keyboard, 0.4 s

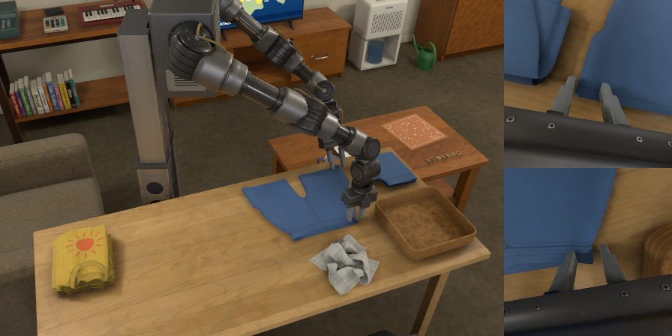R 357 1236 1222, -3 100 -1, 93 3 36, 35. L 332 1233 1497, 18 82 -55, -93 -3 -36, 36. Base. Camera 2037, 0 64 77, 100 0 0

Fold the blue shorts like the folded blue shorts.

R> f4 s1 L> f4 s1
